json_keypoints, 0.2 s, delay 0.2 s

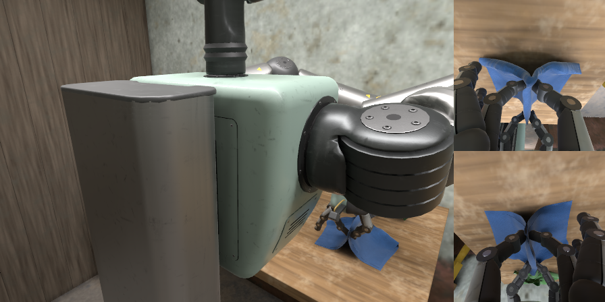R 408 -114 67, 22 0 -97, 2 100 0, 0, tips 0 -12 144, 23 78 145, 0 6 144, -23 77 145. L 511 -116 68, -19 0 -98, -2 -100 0, 0, tips 0 10 143, 23 -78 145, 0 -6 145, -23 -78 145. Base. Camera -288 -300 520, 71 63 -32, 66 -75 -2
{"right": {"points": [381.5, -113.6, 184.2, 408.1, -124.1, 67.2, 408.5, -104.1, 67.2], "thumb": [0.0, -12.0, 144.0], "index": [23.0, 77.6, 145.4], "middle": [0.0, 5.7, 144.0], "ring": [-23.0, 77.5, 144.9]}, "left": {"points": [533.5, -116.3, 185.7, 510.5, -125.9, 67.9, 511.0, -105.9, 67.9], "thumb": [0.0, 10.3, 143.5], "index": [23.0, -77.6, 145.0], "middle": [0.0, -6.4, 144.6], "ring": [-23.0, -77.8, 145.2]}, "base": [0.0, 0.0, 0.000]}

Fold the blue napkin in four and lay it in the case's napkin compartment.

{"right": {"points": [381.8, -113.4, 185.8, 408.4, -124.0, 68.9, 408.8, -104.0, 68.9], "thumb": [0.0, 1.0, 138.0], "index": [23.0, 77.5, 145.5], "middle": [0.0, -11.3, 135.6], "ring": [-23.0, 77.6, 144.8]}, "left": {"points": [533.2, -115.9, 187.7, 510.2, -125.6, 69.9, 510.7, -105.6, 69.8], "thumb": [0.0, -6.6, 134.4], "index": [23.0, -77.7, 144.9], "middle": [0.0, 19.7, 129.5], "ring": [-23.0, -77.8, 144.5]}, "base": [0.0, -0.1, 0.000]}
